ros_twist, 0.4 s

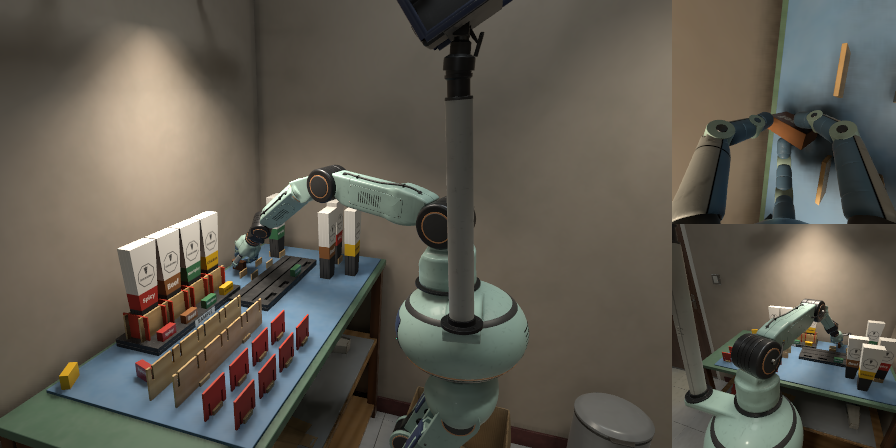R 769 -294 52, 60 -35 -72, -62 36 -69, 29, tips 0 -23 147, 19 11 147, -20 12 147. Base. Camera -99 1122 693, 31 -91 -29, -95 -32 1

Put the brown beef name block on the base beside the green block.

twist: {linear: {x: 0.007, y: -0.002, z: -0.016}, angular: {x: 0.00, y: -0.01, z: 0.00}}
gripper: {position: 0.006}
thumb: {thumb_x: 0.000, thumb_y: 0.031, thumb_z: -0.012}
index: {index_x: -0.041, index_y: -0.026, index_z: -0.015}
middle: {middle_x: 0.041, middle_y: -0.024, middle_z: -0.016}
cmd_vel: {linear: {x: 0.000, y: 0.000}, angular: {z: 0.000}}
